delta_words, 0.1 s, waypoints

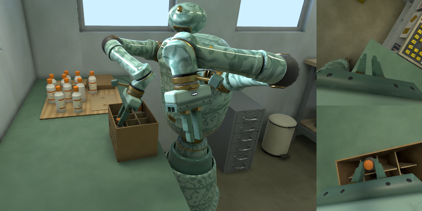R -136 475 850, -43 89 -15, -32 0 95, 29. L 102 323 511, 20 94 -29, -84 1 -54, 16. Base. Camera 617, 2 43 90, 100 -4 0

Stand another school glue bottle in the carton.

R left 1 up 20 tipaway 0 L right 0 B500500501
